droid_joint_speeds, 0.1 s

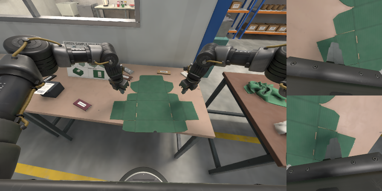R joints 101 32 -112 88 -66 4 -61, 613 -262 111, 16 5 -99, 46 -89 3, 0. L joints 99 19 -109 86 -68 2 -49, 609 150 110, 16 -5 -99, -45 -89 -3, 0. Torso joints 715. Base. Head 1 48. Camera 129 1 609, 67 1 -74, 2 -100 0

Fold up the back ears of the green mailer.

[-0.21, -0.13, 0.06, -0.55, -0.01, -0.02, 0.57, 1.00, -0.20, -0.15, 0.05, -0.57, -0.04, -0.03, 0.61, 1.00, 0.000, 0.000, 0.000, 0.00, 0.00, 0.00]
